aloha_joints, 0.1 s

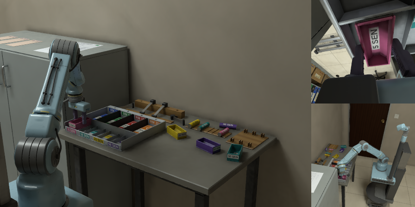R joints -31 46 13 83 -28 61 30, 527 370 50, 0 0 -100, 1 -100 0, 45. Torso joints 444. Base. Camera -616 -1030 724, 73 60 -32, 63 -78 -1
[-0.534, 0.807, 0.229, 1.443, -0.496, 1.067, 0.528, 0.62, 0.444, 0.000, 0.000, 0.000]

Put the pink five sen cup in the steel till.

[-0.536, 0.821, 0.226, 1.451, -0.492, 1.039, 0.540, 0.56, 0.444, 0.000, 0.000, 0.000]
